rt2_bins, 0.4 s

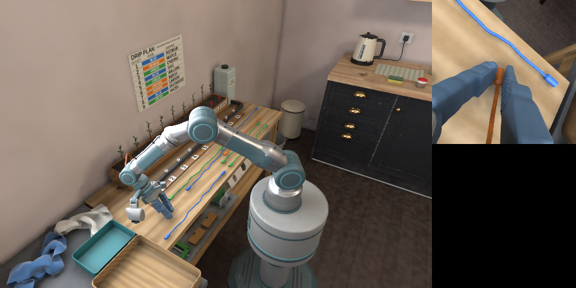R 499 192 21, -60 5 -80, -8 99 13, 12. Base. Camera 92 916 1001, 21 -77 -60, -97 -25 -1

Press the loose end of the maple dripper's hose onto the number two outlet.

0 138 102 153 135 99 139 255 128 128 128
